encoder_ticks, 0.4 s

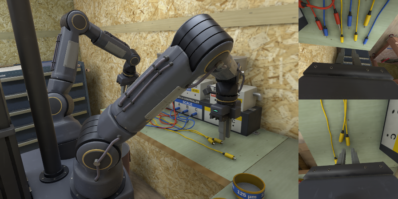R joints 33 33 41 92 -45 70 113, 488 -278 821, 0 0 -100, 100 0 0, 17. L joints -28 26 -36 98 -35 63 106, 453 339 864, -2 42 -91, -100 -6 0, 22. Torso joints 369. Base. Camera -126 -678 1180, 56 77 -30, 80 -60 -5
2418,2426,2518,3100,1538,2845,3339,17,1726,2342,1643,3169,1655,2760,3260,22,369,0,0,2048

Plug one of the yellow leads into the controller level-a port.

2415,2443,2510,3103,1526,2830,3333,13,1726,2342,1643,3169,1655,2760,3260,22,369,0,0,2048
